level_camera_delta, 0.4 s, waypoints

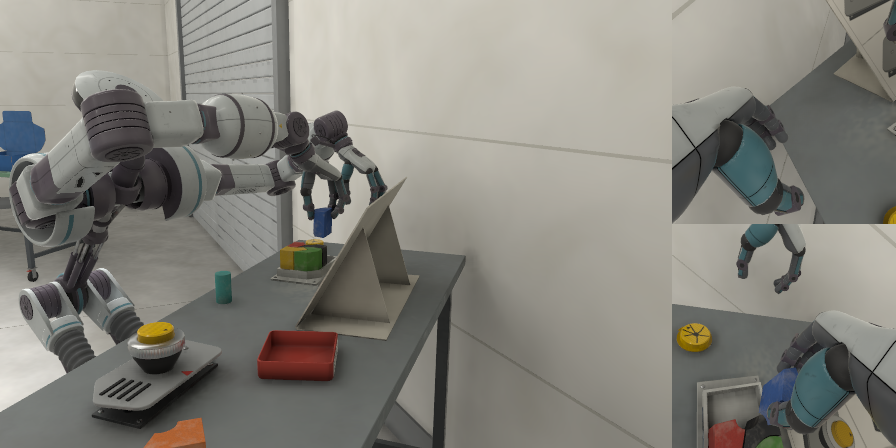R -37 312 1506, -1 100 0, 84 1 55, 40, tips 21 25 153, 30 87 155, 5 85 154. L 75 321 1728, 1 100 0, -87 0 49, 67, tips 21 -14 153, 30 -102 155, 6 -101 154. Base. Camera 474, 0 22 97, 100 0 0

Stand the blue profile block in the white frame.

R511556533501502499485t501515497i499489498m500496499 L501500499500500500501t500500500i500499500m500501500 B500500500
